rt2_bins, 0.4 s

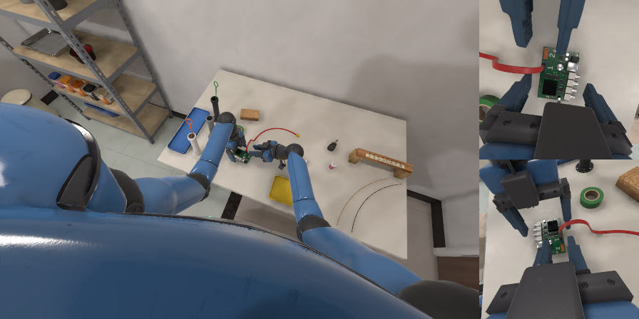R 546 94 71, 17 77 -62, 98 -22 0, 30. L 532 170 36, -6 -25 -97, -98 21 0, 94. Camera 90 20 860, 43 14 -89, 31 -95 0

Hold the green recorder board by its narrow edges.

0 128 128 128 128 128 128 173 128 128 116 128 129 128 0
